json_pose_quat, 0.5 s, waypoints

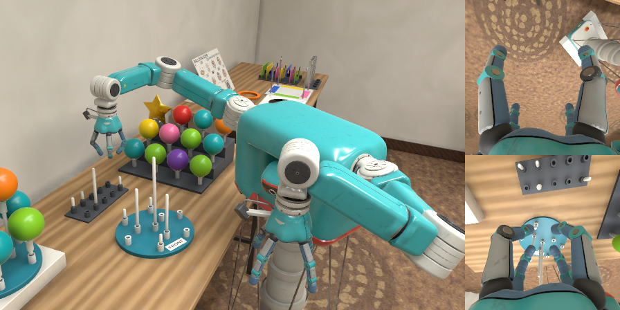R 440 -452 995, -1 0 -100, -93 36 1, 40, tips 0 -27 123, 27 0 123, 0 26 123, -27 0 123. L 439 331 1083, 0 0 -100, 0 -100 0, 126, tips 0 73 123, 73 0 123, 0 -73 123, -73 0 123. Base. Camera 934 735 1602, -59 -68 -43, -78 62 7
{"right": {"position": [0.440, -0.452, 0.995], "rotation": [0.002, 0.567, -0.824, -0.002], "gripper": 0.040, "thumb": [0.000, -0.027, 0.123], "index": [0.027, 0.000, 0.123], "middle": [0.000, 0.026, 0.123], "ring": [-0.027, 0.000, 0.123]}, "left": {"position": [0.439, 0.331, 1.083], "rotation": [0.000, 1.000, 0.001, -0.002], "gripper": 0.126, "thumb": [0.000, 0.073, 0.123], "index": [0.073, 0.000, 0.123], "middle": [0.000, -0.073, 0.123], "ring": [-0.073, 0.000, 0.123]}, "base": [0.000, 0.000, 0.000]}

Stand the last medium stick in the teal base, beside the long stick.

{"right": {"position": [0.474, -0.513, 0.947], "rotation": [0.001, 0.567, -0.824, 0.000], "thumb": [0.000, -0.026, 0.124], "ring": [-0.027, 0.000, 0.124]}}
